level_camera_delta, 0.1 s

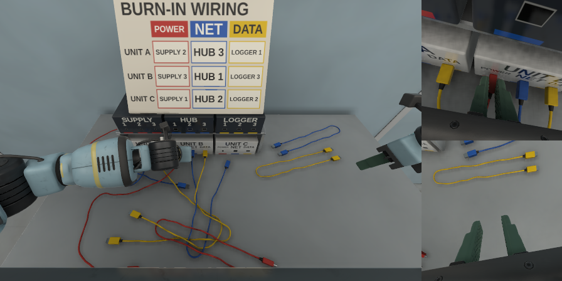R 384 350 246, -10 95 30, 94 0 34, 30. L -117 514 401, 0 78 63, 100 -1 0, 11. Base. Head 0 48. Camera 547, 0 74 67, 100 0 0

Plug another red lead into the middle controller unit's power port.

R500501502500500500500 L500500504502500500489 B500500500
